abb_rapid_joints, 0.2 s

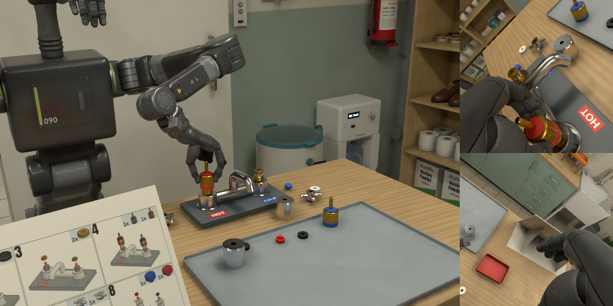R joints 139 3 -75 64 -90 107 -118, 436 39 1341, 0 0 -100, 100 0 0, 96, tips 15 -12 123, 21 106 124, 4 106 125, -13 107 122, -28 104 102. L joints 113 38 -113 106 80 -106 145, 466 258 948, 0 0 -100, -15 -99 0, 26, tips 15 -27 124, 23 -68 125, 5 -68 125, -10 -43 56, -22 -42 51. Torso joints 259. Camera 1453 -177 1402, -84 43 -34, 46 88 -4
T_ROB_R: MoveAbsJ [138.9,3.3,-75.2,63.9,-89.7,107.1,-118.4], vmax, fine, tool0;
T_ROB_R: g_MoveTo 96.0;
T_ROB_R: Set_thumb [14.9,-11.9,123.1];
T_ROB_R: Set_index [21.1,105.6,124.2];
T_ROB_R: Set_middle [3.9,106.2,125.3];
T_ROB_R: Set_ring [-12.5,106.7,121.6];
T_ROB_R: Set_little [-28.2,104.4,102.2];
T_ROB_L: MoveAbsJ [112.7,38.0,-112.8,106.3,80.4,-106.4,145.1], vmax, fine, tool0;
T_ROB_L: g_MoveTo 26.0;
T_ROB_L: Set_thumb [14.6,-26.6,124.0];
T_ROB_L: Set_index [23.5,-67.5,125.4];
T_ROB_L: Set_middle [5.3,-67.6,124.6];
T_ROB_L: Set_ring [-9.8,-42.7,56.2];
T_ROB_L: Set_little [-22.0,-41.5,51.4];
Set_torso [259.1];

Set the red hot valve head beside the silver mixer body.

T_ROB_R: MoveAbsJ [138.8,3.4,-75.2,64.2,-89.7,107.1,-118.3], vmax, fine, tool0;
T_ROB_L: MoveAbsJ [114.6,37.7,-113.5,106.2,81.8,-106.4,144.6], vmax, fine, tool0;
T_ROB_L: g_MoveTo 11.1;
T_ROB_L: Set_thumb [18.6,-56.5,112.9];
T_ROB_L: Set_index [21.4,-52.4,120.9];
T_ROB_L: Set_middle [6.1,-54.8,120.2];
T_ROB_L: Set_ring [-10.0,-42.5,56.2];
T_ROB_L: Set_little [-21.3,-40.6,52.2];
